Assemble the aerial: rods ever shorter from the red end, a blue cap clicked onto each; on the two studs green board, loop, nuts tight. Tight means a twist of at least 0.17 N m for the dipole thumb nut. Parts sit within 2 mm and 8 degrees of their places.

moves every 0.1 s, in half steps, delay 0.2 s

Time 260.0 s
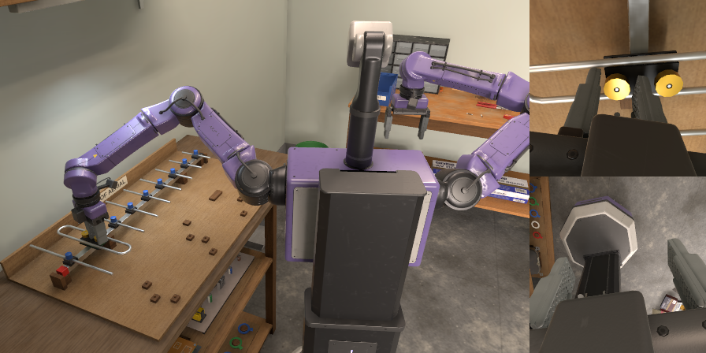C532 R608645543500600500600500493094e671600489 L379697485500600500412500547034e448609519

L500500500500372500500
L500500500500404500500e500508506
L500500500500452500485
L500498500500522500500
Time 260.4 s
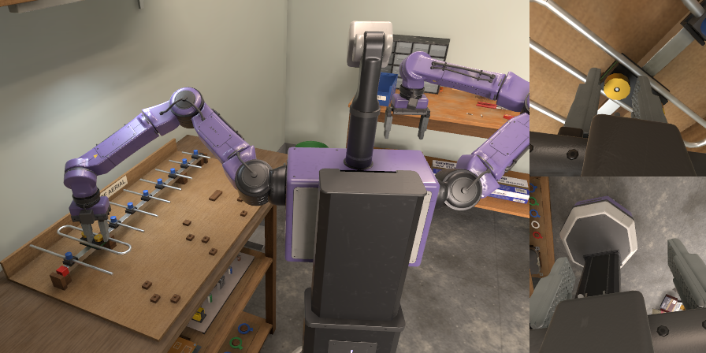C532 R608645543500600500600500493094e671600489 L379697485500600500404500473034e448609520

L500498500500580500500
L500498500500618500500e502492496
L500498500500634500500
L500498500500638500500e500494496
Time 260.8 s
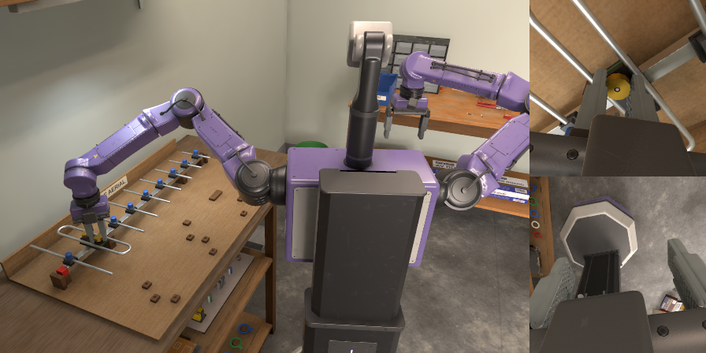C532 R608645543500600500600500493094e671600489 L379697485500600500401500486023e448609519

L500498500500638500500
L500498500500638500500e500492494
L500498500502638500500
L500498500502638500500e499490492
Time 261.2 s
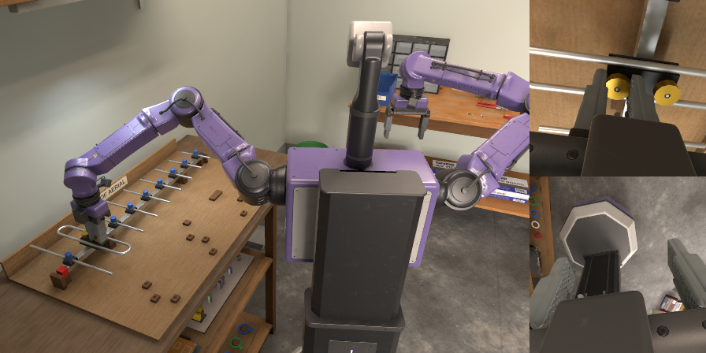C532 R608645543500600500600500493094e671600489 L379697485500600499421501561023e448608518

L500498500502638500500
L500498500500638500500
L500498500500630500500e501488490
L500498500500594500500
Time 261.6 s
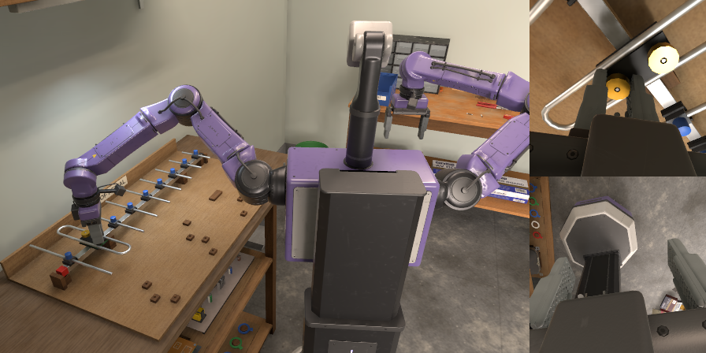C532 R608645543500600500600500493094e671599489 L379697485500600500489500599023e448606517

hold
hold
hold
hold
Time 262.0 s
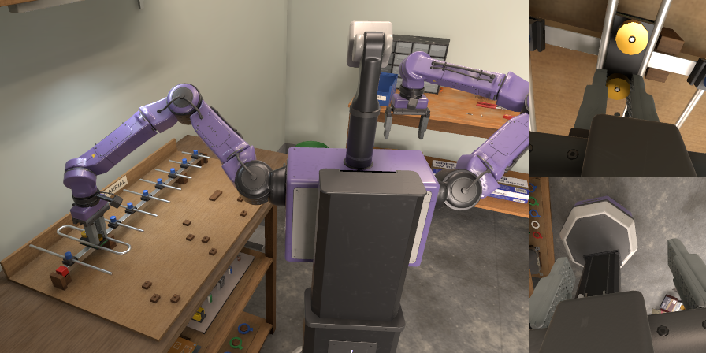C532 R608645543500600500600500493094e671600489 L379697485500600500538500592023e448605516

L502498500500540500500
L502498500502578500500e502492494
L502498500502608500500
L502498500500616500500
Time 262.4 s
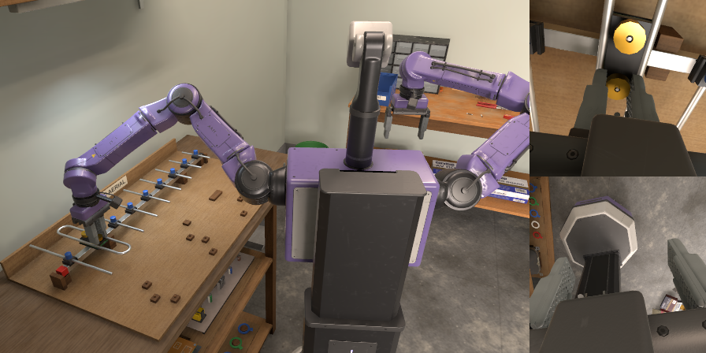C532 R608645543500600500600500493094e671600489 L379697485500600499548500588023e448604515

L500498500500620500500
L500498502500622500500e499486484
L500498502500622500500
L500498502500622500500
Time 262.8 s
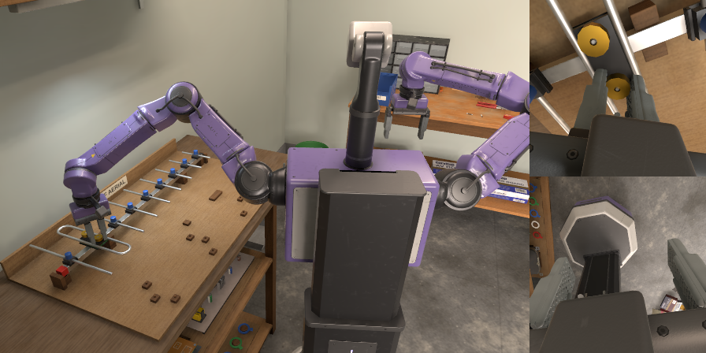C532 R608645543500600500600500493094e671600489 L379697485500600500592500539023e447602512

L502498500500622500500e499484482
L502498500500616500500
L502498498500582500494
L502500500500544500500
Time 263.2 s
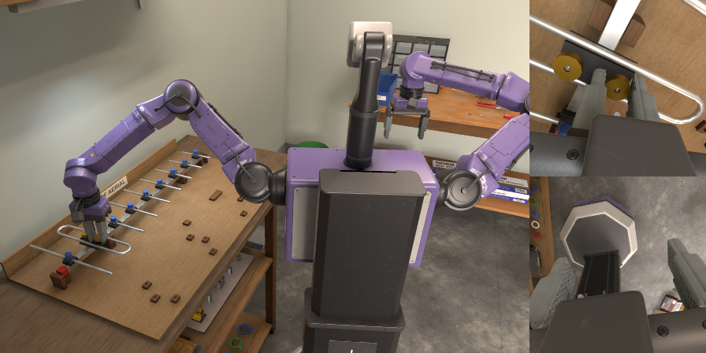C532 R608645543500600500600500493094e671600489 L379697485500600500596500471024e447600510

hold
hold
hold
hold
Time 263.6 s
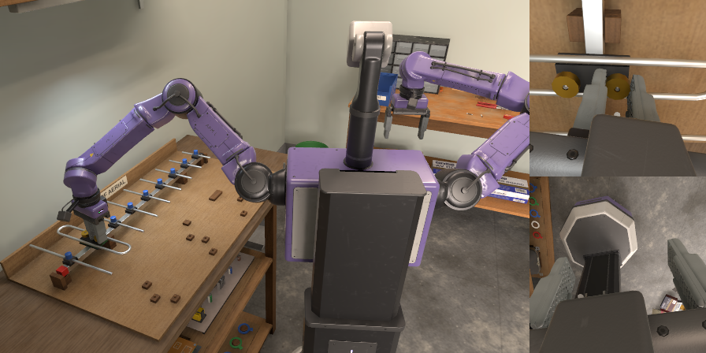C532 R608645543500600500600500493094e671600489 L379697485500600500584500446023e447599509

hold
L502500500500502498512
hold
L500498500
hold
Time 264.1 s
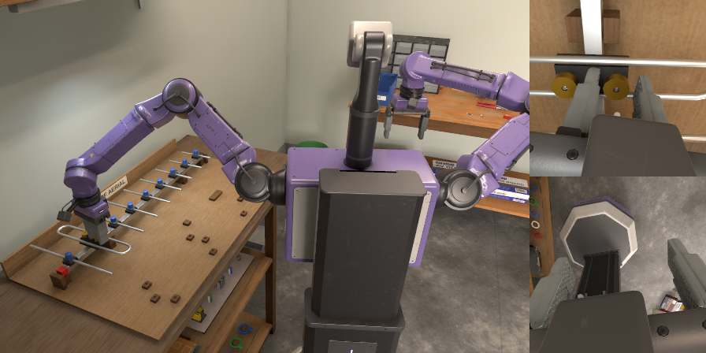C532 R608645543500600500600500493094e671600489 L379697485500600500584500446035e447599508

L498490500
L500474500
L504444500
L514410499e541464505
L536392497e561452509
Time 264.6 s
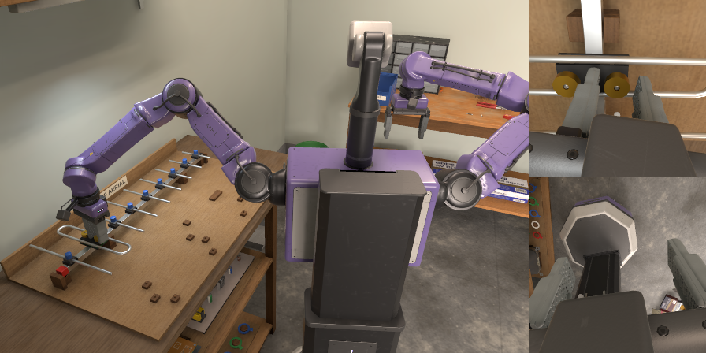C532 R608645543500600500600500493094e671600489 L379694485500600500584499445035e448597508

L564392493e581444512
L592408491500500500540e597444514
L611426489500500500540e610448515
L619440488500500500540e614456515
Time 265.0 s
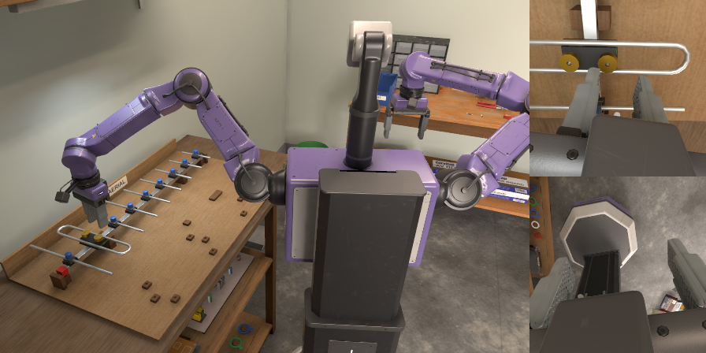C532 R608645543500600500600500493094e671600489 L385678485500600500584500445035e461588510

L617450489500500498520e611466511
L600460490e595478508
L574472494e571488504
L544484496e542494503
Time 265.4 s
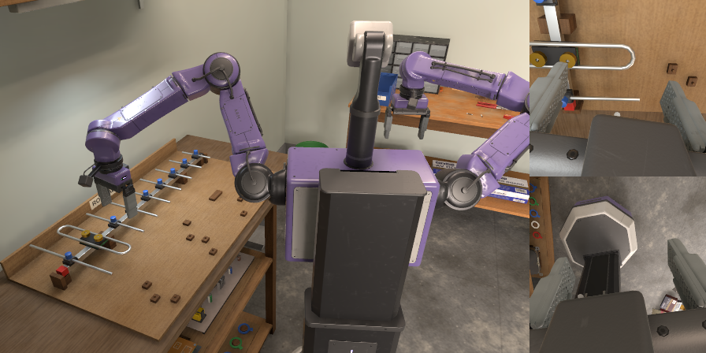C532 R608645543500600500600500493094e671600489 L404667483499600500584501445094e480582512

L520492498e518496501
L508498497e504498502
hold
hold
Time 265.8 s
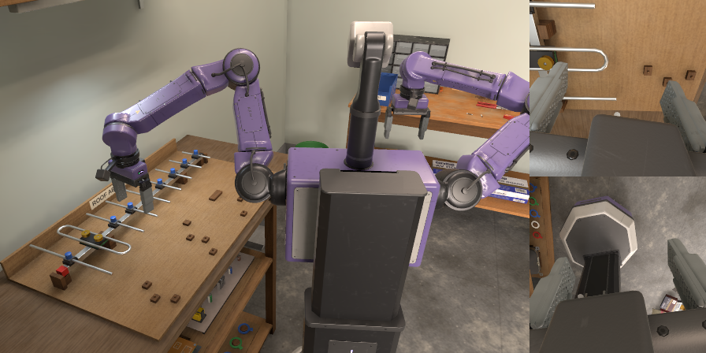C532 R608645543500600500600500493094e671600489 L412664482500600500584500445094e485581512

L500500500
hold
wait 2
L498502500
hold
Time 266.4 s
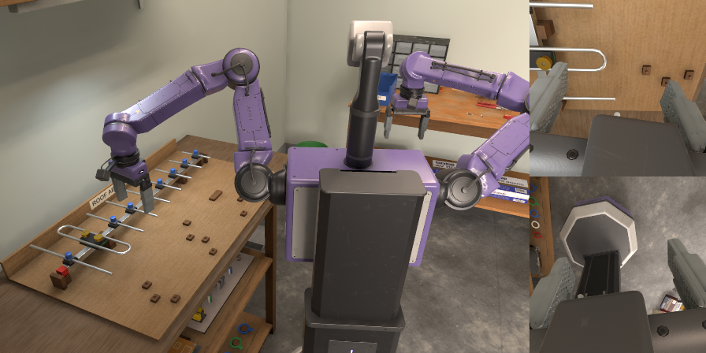C532 R608645543500600500600500493094e671599489 L412664482500600500584500445094e485581513

hold
L500500500
hold
hold
hold
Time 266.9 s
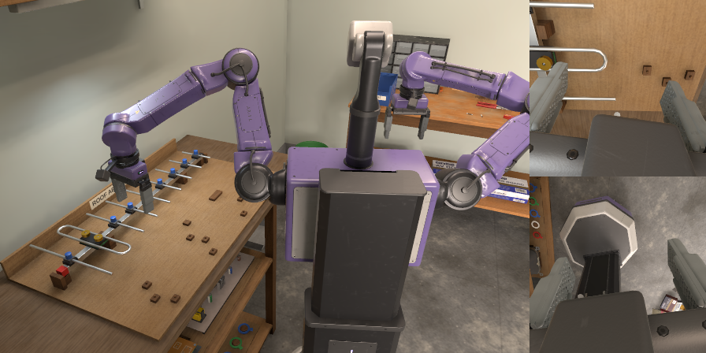C532 R608645543500600500600500493094e671599489 L412664482500600500584500445094e485581513

hold
hold
hold
hold
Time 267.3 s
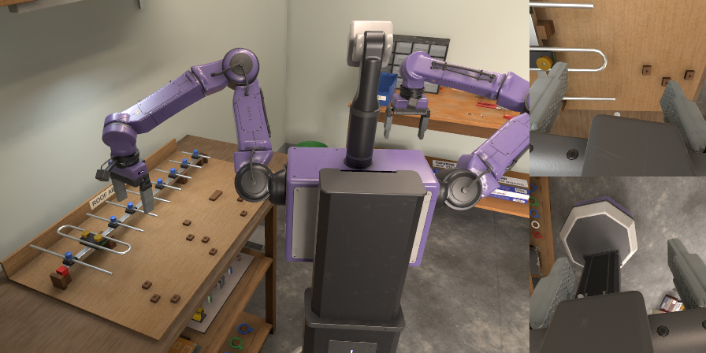C532 R608645543500600500600500493094e671599489 L412664482500600500584500445094e485581513

done
